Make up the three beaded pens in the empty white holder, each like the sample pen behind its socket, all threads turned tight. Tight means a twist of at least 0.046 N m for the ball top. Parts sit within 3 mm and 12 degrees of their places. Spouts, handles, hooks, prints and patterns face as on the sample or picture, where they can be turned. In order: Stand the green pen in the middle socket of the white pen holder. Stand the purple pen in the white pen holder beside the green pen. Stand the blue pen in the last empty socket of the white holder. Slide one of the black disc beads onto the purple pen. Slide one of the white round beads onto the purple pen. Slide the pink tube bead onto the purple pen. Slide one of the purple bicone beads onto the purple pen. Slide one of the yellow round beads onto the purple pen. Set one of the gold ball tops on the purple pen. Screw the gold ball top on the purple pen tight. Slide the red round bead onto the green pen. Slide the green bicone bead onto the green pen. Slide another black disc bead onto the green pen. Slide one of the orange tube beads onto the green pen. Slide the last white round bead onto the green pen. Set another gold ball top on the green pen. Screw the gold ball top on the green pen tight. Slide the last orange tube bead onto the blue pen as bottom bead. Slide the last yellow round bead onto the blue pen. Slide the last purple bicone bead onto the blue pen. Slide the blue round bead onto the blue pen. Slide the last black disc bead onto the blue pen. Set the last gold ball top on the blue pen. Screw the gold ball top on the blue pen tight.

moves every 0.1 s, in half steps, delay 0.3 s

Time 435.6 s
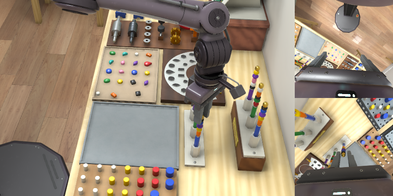C544 R540694430499600499450499414022e467603433 L431632524500600500457500590110e376540579

R494498501500396500500e504510509
R494498501500404500500
R494498501500440500500
hold
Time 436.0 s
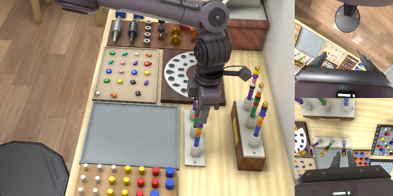C544 R540694430500600500527500404022e467603433 L431632524500600500457500590110e376539579

R494498501500498500500
hold
hold
hold
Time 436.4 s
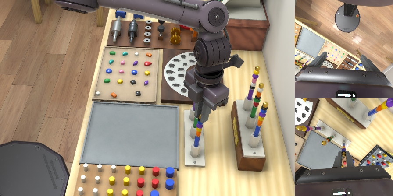C544 R540694430500600499560500420012e467602433 L431632524500600500457500590110e377539579

R494498501500544500500
R494498501500590500500
R494498501500604500500
R494498501500602500500
R494498501500602500500
R494498501500604498500
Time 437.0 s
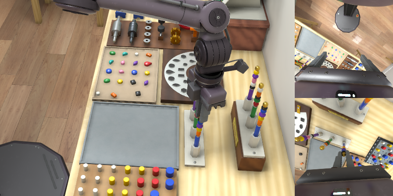C544 R540694430500600499520500402012e467605434 L431632524500600500457500590110e376539579

R492498502500604498500
R492498500500604500500e502502510
R494498501500604500500e505496511
R494498501500604500500
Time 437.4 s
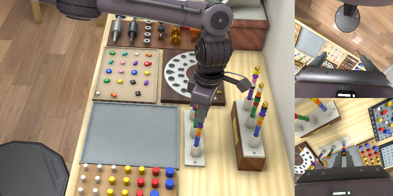C544 R540694430500600499443499418012e467608434 L431632524500600500457500590110e376539579

R494498501500604498500
R492498502500604498500e501502506
R492498502500604500500e504498509 Le509494496
R494498501500604500500e505502513
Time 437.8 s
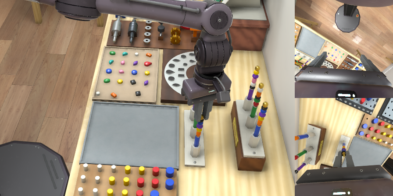C544 R540694430500600500401499483012e467608433 L431632524500600500457500590110e376540579

R492498502498604500500
R494498501500604500500e504500509
R494498501500604500500
R492498502500606500500
